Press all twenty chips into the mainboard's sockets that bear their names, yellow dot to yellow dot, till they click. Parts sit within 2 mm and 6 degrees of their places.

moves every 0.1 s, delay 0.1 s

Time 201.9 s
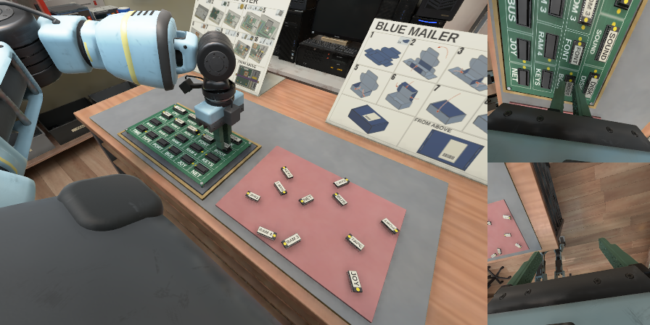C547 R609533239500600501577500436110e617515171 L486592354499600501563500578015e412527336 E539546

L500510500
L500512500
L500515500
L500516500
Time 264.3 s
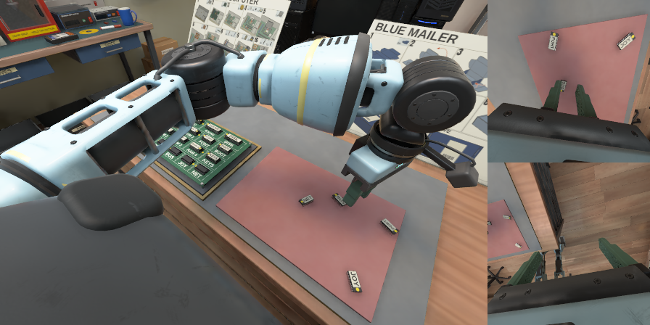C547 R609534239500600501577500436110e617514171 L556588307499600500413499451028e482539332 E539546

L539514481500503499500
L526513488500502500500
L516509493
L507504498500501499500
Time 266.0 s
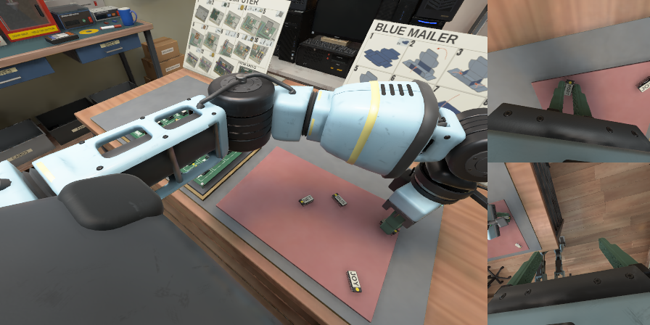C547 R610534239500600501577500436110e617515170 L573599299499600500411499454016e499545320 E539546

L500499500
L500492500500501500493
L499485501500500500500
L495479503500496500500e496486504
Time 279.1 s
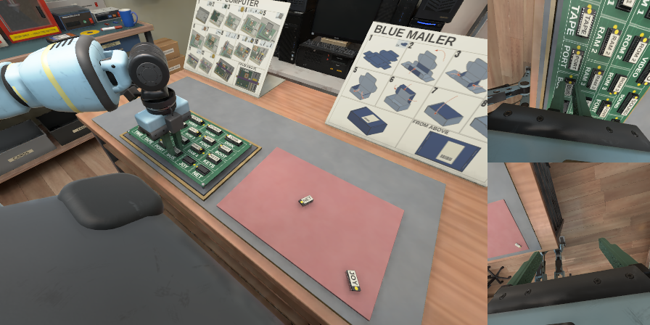C547 R610535239500600501577500436110e617515171 L454596353499600501563500578015e384543321 E539546

L500503500
L500501500
L500501500500500500513
hold
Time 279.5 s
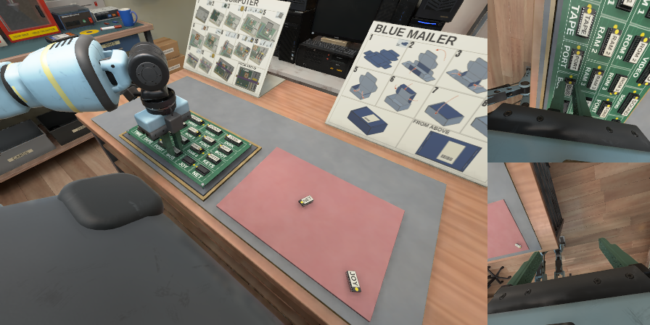C547 R610535239500600501577500436110e617515170 L453596352498600500563501578015e384543320 E539546

L500500500
hold
hold
hold
L500493500
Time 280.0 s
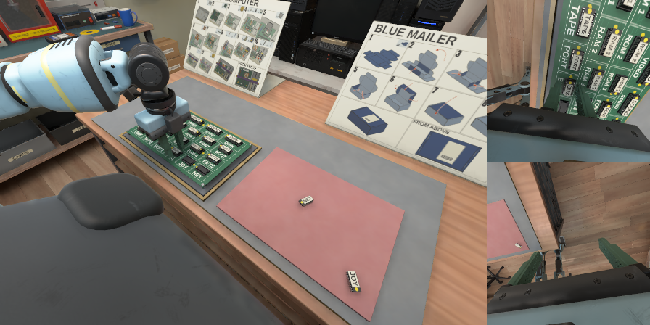C547 R610535239500600501577500436110e617515170 L453596352498600500563501578028e384543320 E539546

L501486500
L505484496500501500500
L510486491500503500500
L519488483500506500500
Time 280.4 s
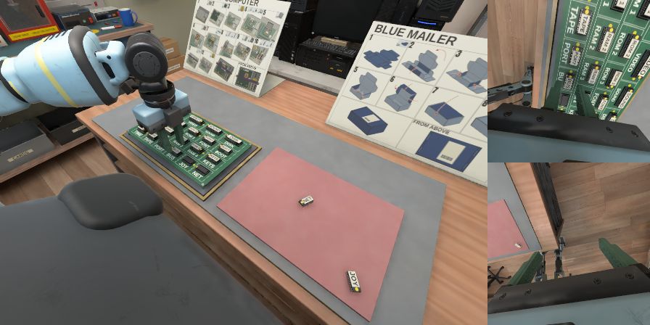C547 R610535239500600501577500436110e617515170 L455591351499600500564501577028e385542321 E539546

L529491476500509500500
L539495468500512501500
L545498462500513500500e535499525
L547500460499514500500e542498526
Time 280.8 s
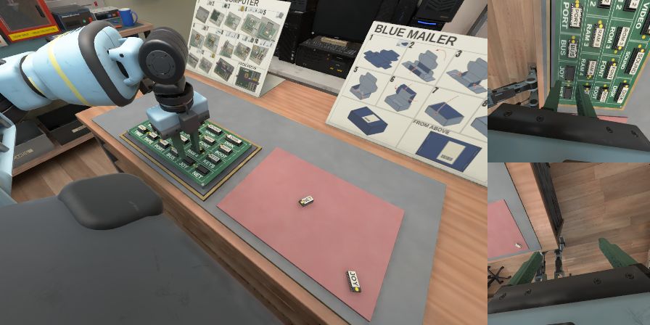C547 R610535239500600501577500436110e617515170 L469587339498600501574501567028e393542327 E539546

L547499460499514500500
L548500460500514500500
L548500460500514500500
L548500460499514500500e562498517
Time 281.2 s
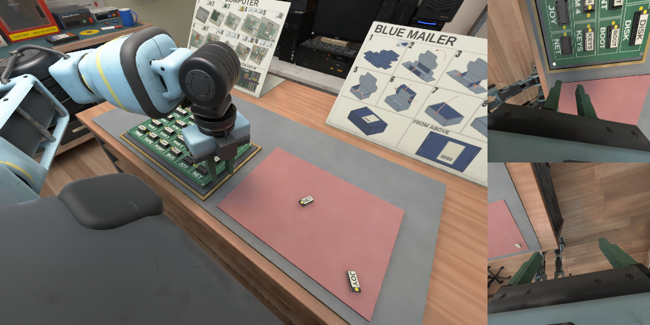C547 R610535239500600501577500436110e617515170 L490587322498600501587501550028e413542338 E539546

L548500460499514499500
L548500460500514499500
L548500460500514500500
L548501461499514500500
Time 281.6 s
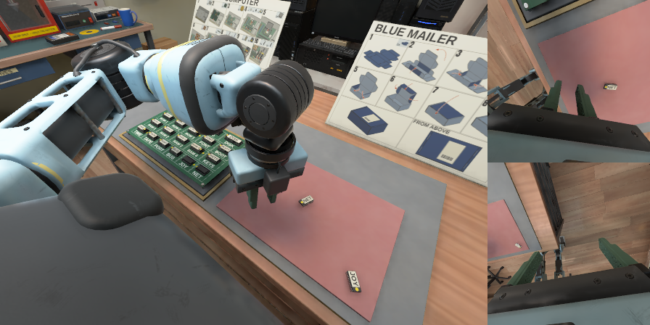C547 R610535239500600501577500436110e617515170 L511587304499600501595501531028e442541343 E539546

L548502461499514499500e564498487
L548506460500514499500e561498483
L548509460500514499500
L542513465500512500500
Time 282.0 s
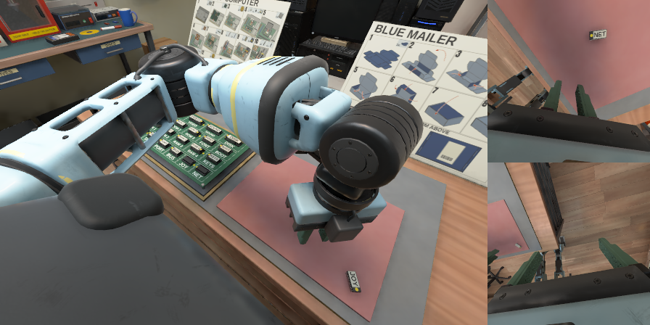C547 R610535239500600501577500436110e617515170 L532589287499600501599501510028e471541338 E539546

L535514472500510499500
L524512481499507499500
L515508489499504499500
L507504495500502499500
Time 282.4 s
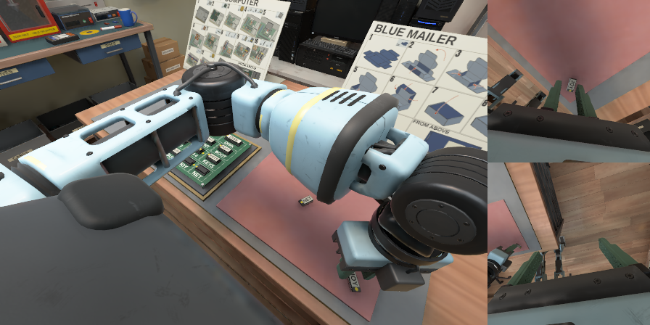C547 R610535239500600501577500436110e617515171 L545594276499600500600501497028e488544328 E539546

hold
hold
hold
hold
Re500504502 L500505500
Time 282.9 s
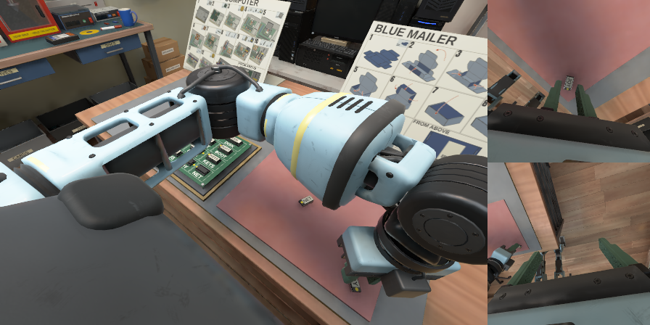C547 R610535239500600501577500436110e617515170 L546595275500600500600500496028e490545327 E539546

L500510500
L500511500
L500508500
L499507499
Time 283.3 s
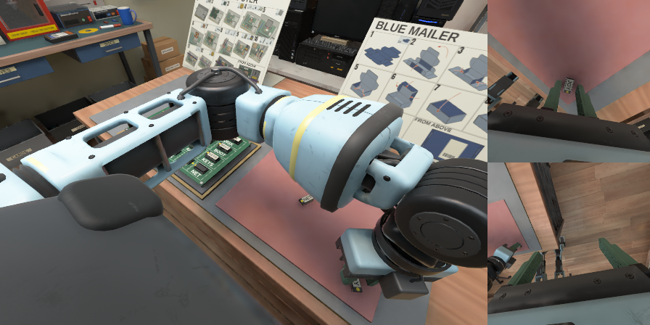C547 R609533239500600501577500436110e617514171 L546596275500600501600500496028e490546327 E539547

L500504500
hold
hold
L500500500500500500481
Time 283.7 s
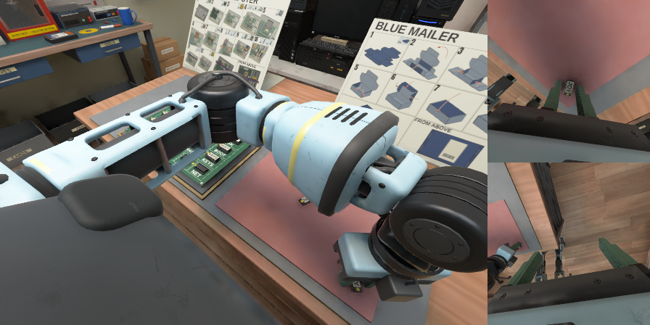C547 R609533239500600501577500436110e617514171 L546598275500600500600500496028e490547327 E539546

hold
hold
hold
L500499500
L500492500500500500493
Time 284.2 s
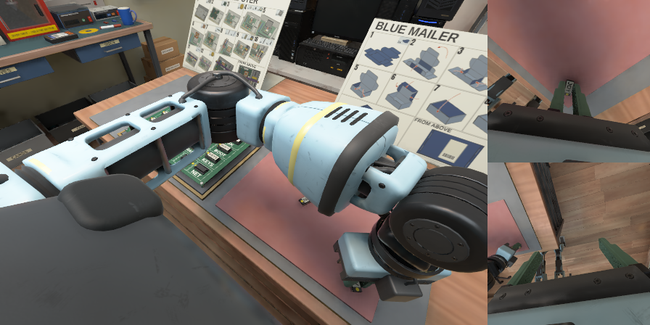C547 R609533239500600501577500436110e617514171 L546598275500600500600500496015e490547327 E539546

L499484501
L496480503500499500500
L491479507500497500500
L482482515500494500500
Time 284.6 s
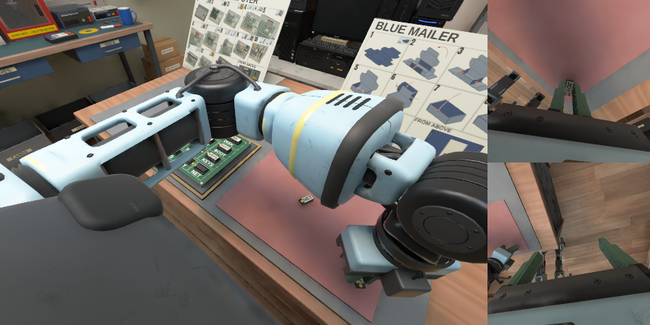C547 R609533239500600501577500436110e617514171 L545592275500600500600500496015e489544328 E539546

L473486523500491500500
L464492529500489501500
L459496533500487501500e451497522
L457500536500486501500e445497520
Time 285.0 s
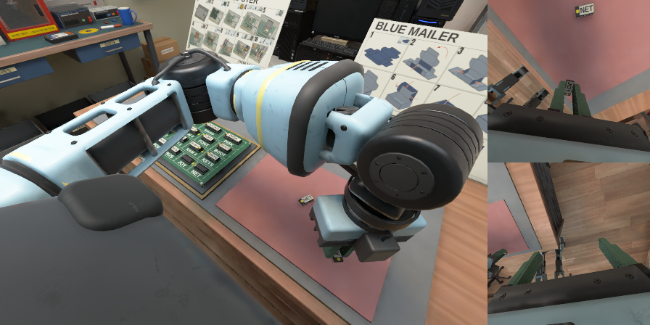C547 R609533239500600501577500436110e617514171 L535586284500600500600500509015e477542335 E539546

L457500536500486500500
L457500536500486500500
L456500536500486501500
L457500535500486501500
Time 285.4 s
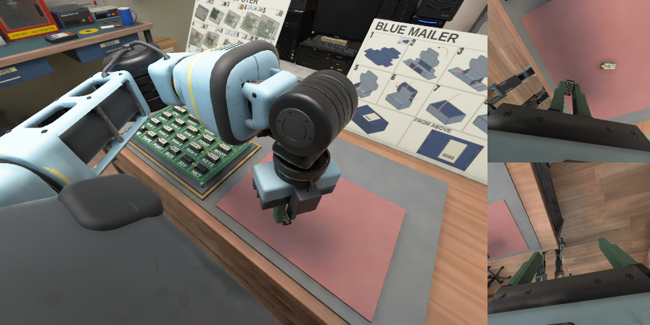C547 R609534239500600501577500436110e617514170 L516586300500600500596500530015e452542342 E539546

L458500535500486500500
L458500535500486500500
L457500536500486500500
L457501536500486501500
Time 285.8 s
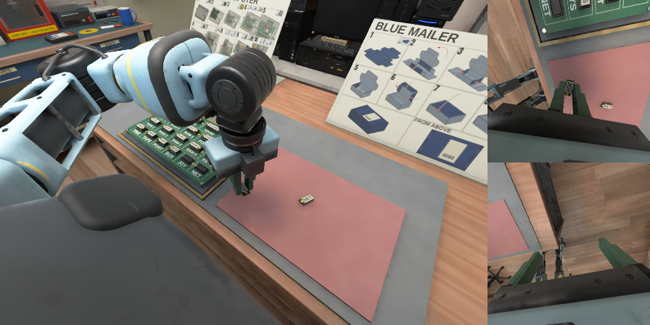C547 R609534239500600501577500436110e617514170 L497586316500600500587500549015e425543341 E539546

L458501536500486501500
L458504535500486500500
L459507534500486500500
L463509531501488500500
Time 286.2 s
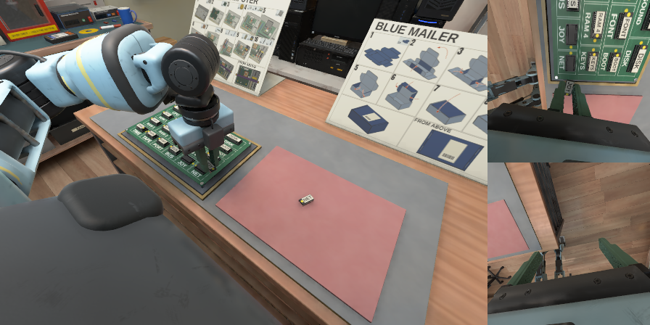C547 R609534239500600501577500436110e617514171 L478587331500600499575501566015e402543333 E539546

L470509526501490500500
L480508518500493500500
L488506511500496500500
L494503505
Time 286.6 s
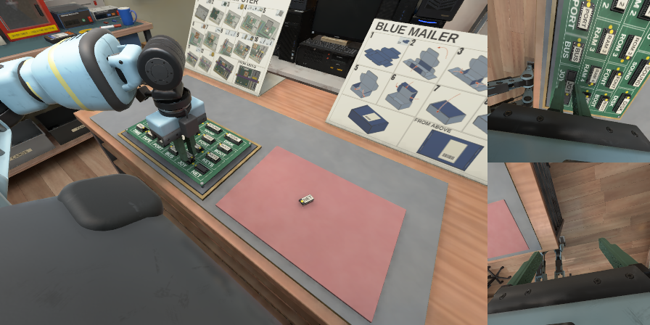C547 R609534239500600501577500436110e617514171 L465591342500600500564500577015e390543325 E539546

hold
hold
hold
L501501500500500501500
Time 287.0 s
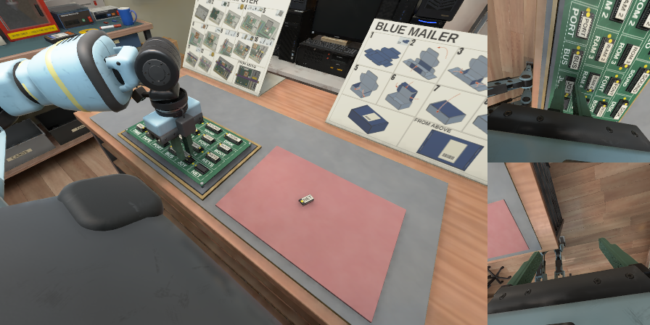C547 R609534239500600501577500436110e617514171 L463592344500600500563500578015e389543324 E539546

L502503500
L501505500
L500507500
L500509500
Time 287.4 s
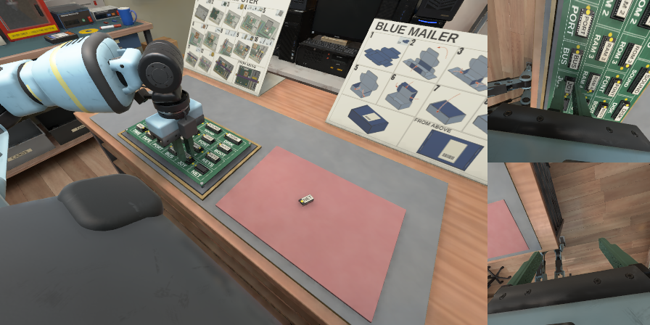C547 R609534239500600501577500436110e617514171 L463593344499600500563501578015e390543325 E539546

L500510500
L501510500
L501511500
L501508500
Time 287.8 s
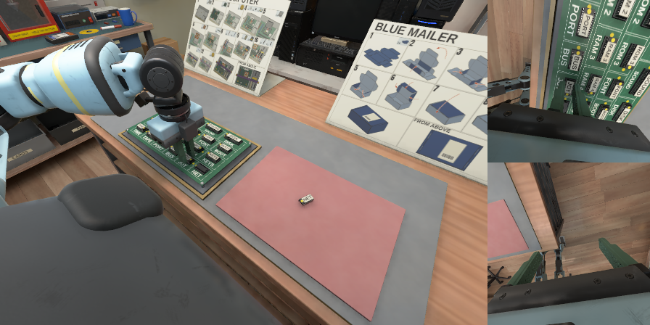C547 R609534239500600501577500436110e617515171 L463594344499600501563500578015e390544325 E539546

L501503500
L501501500
L501501500500500500513
L501500500
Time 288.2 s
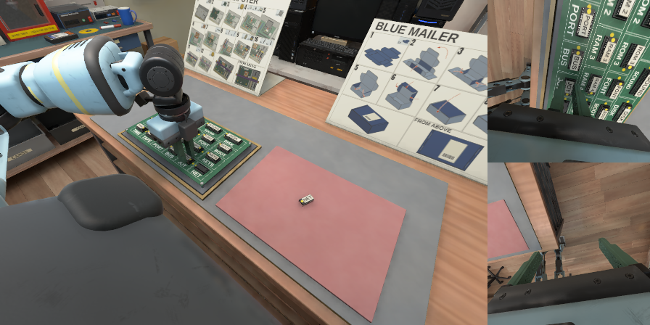C547 R609534239500600501577500436110e617514171 L463594344499600500563501578015e390544325 E539546

hold
L500500500
hold
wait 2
L500493500
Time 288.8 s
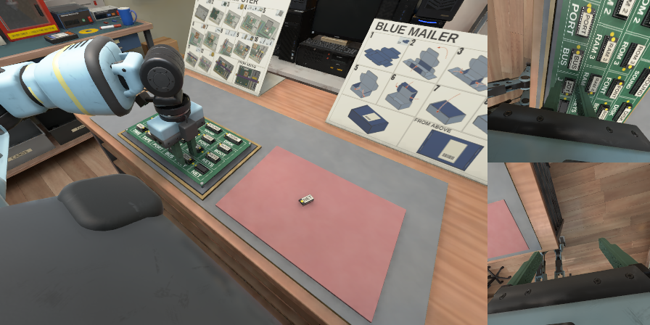C547 R609534239500600501577500436110e617514171 L463594344499600500563501578028e390544325 E539546

L501486500
L505484498500504500500
L512485495500510500500e508495508
L523488491500519500500
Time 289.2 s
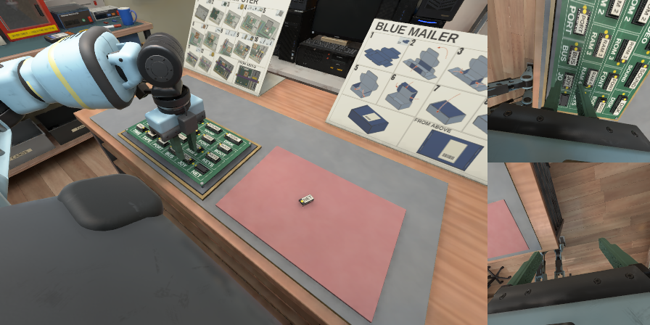C547 R609534239500600501577500436110e617514171 L465589343499600500566501575028e391543325 E539546

L534491486500528500500
L545495482499537500500
L552498479500542500500
L555499478500545500500e556499523
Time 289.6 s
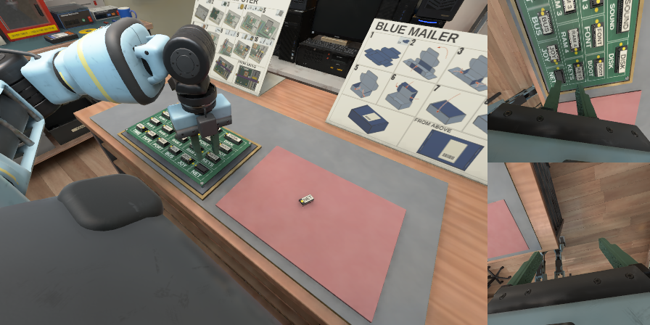C547 R609533239500600501577500436110e617514171 L481586337499600500593501538028e403542333 E539546

L555500477500545500500
L556500477500545500500
L556502477499546500500
L556506478499546500500
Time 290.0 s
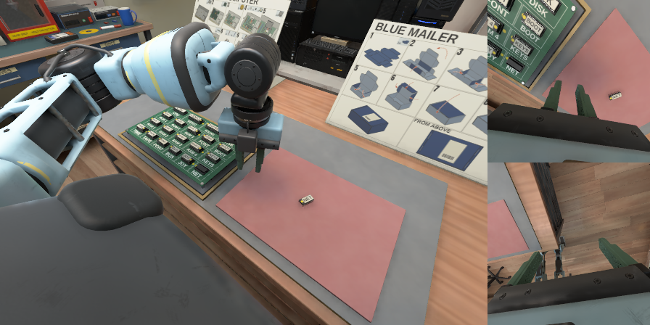C547 R609534239500600501577500436110e617515171 L506586327499600500596501471028e429543342 E539546

L554510478500544499500e556503500
L548513480500539499500e551503496
L540514484500533499500e542505494
L528512489500523499500
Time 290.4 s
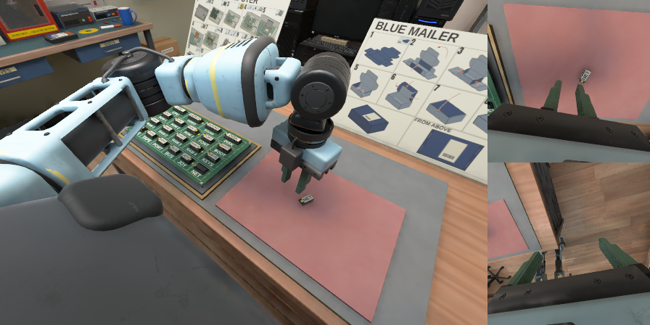C547 R609533239500600501577500436110e617514171 L528590318499600500561500421028e453544342 E539546

L516509494500514500500
L507504498500506500500
L502501499
hold
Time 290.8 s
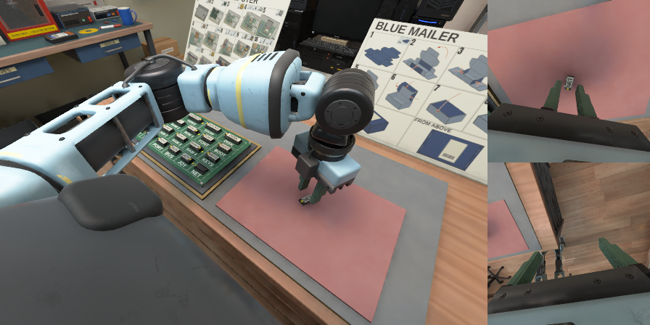C547 R609533239500600501577500436110e617514171 L534593315499600500546500411028e462546340 E539546

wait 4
L499501500
hold
hold
hold
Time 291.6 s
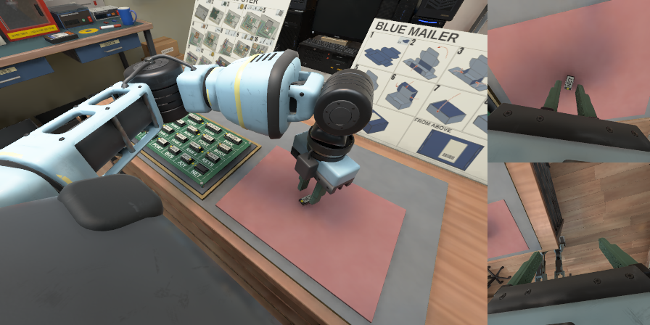C547 R609533239500600501577500436110e617514171 L534594315499600500546500411028e462546340 E539546

L501504500
L501509500
L501511500
L500509500
L500506500
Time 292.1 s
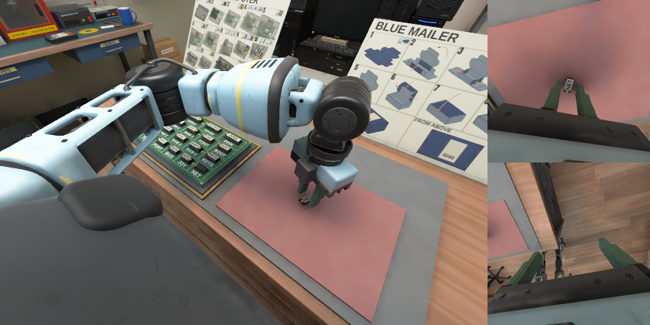C547 R609533239500600501577500436110e617514171 L534597315499600500546500411028e462548340 E539546

L500503500500500499481
hold
hold
hold
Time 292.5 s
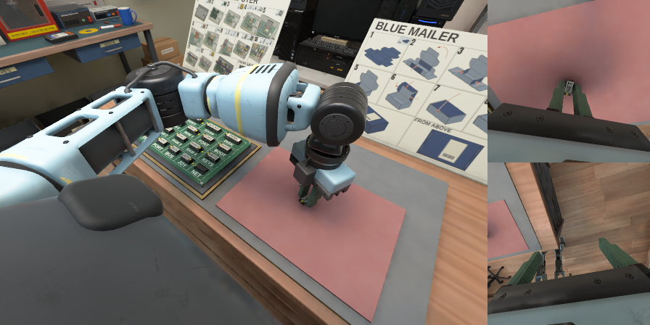C547 R609533239500600501577500436110e617514171 L534598315500600500546500411016e461549340 E539546

L500499500
L500492500500500500493
L499485501500501500500
L494480502500503500500
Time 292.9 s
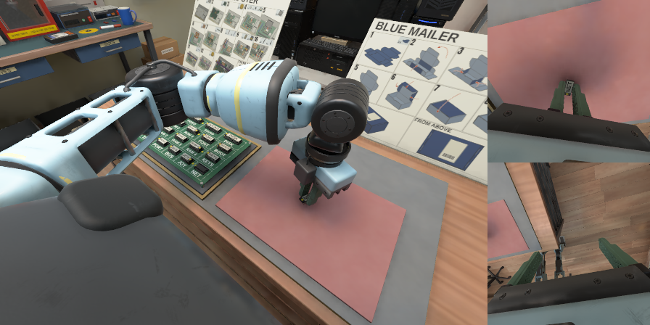C547 R609533239500600501577500436110e617514171 L534596315500600500546500411015e461549340 E539546

L487478504500507501500
L476481508500513501500
L465486512500519500500e464492506
L453493516500525500500e451495505
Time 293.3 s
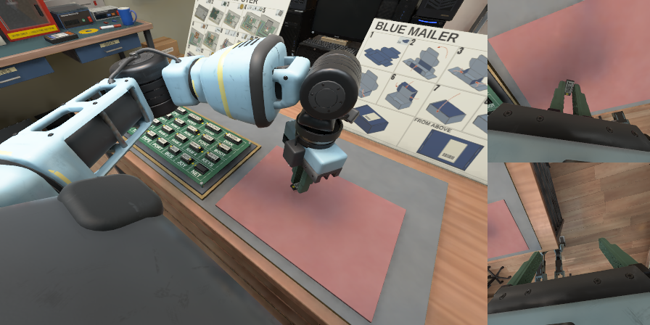C547 R609533239500600501577500436110e617514171 L526588318500600500532500405015e456545341 E539546

L445497518500530500500e441500502
L442499520500532501500e438501497
L442501520500532501500e436501492
L443505519500532501500e437501487
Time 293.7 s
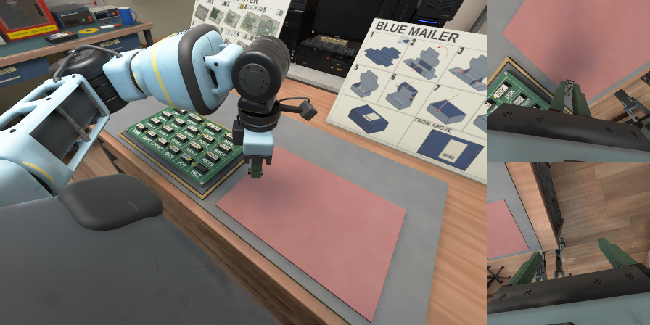C547 R609533239500600501577500436110e617515171 L503586326500600500489500401015e432544342 E539546

L444508518499531501500e439501482
L451508517500528500500
L459509514500523500500
L472509510500516500500
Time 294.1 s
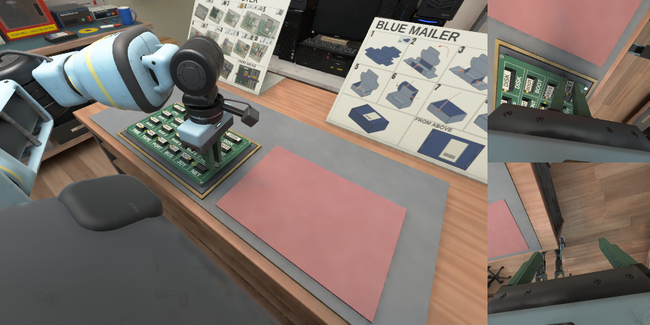C547 R609533239500600501577500436110e617514171 L480589333500600500448500415015e406543335 E539546

L484506506500510500500
L493503503
hold
L500500500
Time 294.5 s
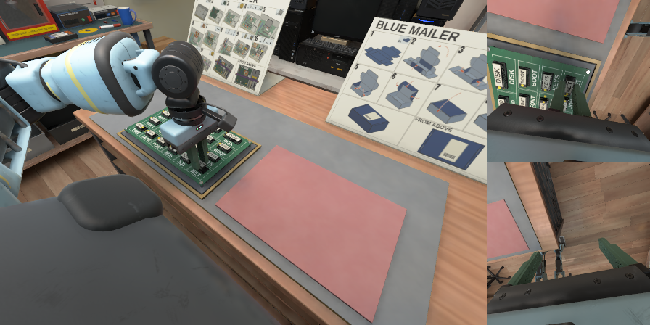C547 R609533239500600501577500436110e617514171 L474591336500600499438499422015e397544330 E539546

hold
L500500500500501500500
L500501500
L500502499
L500504499
L500507500
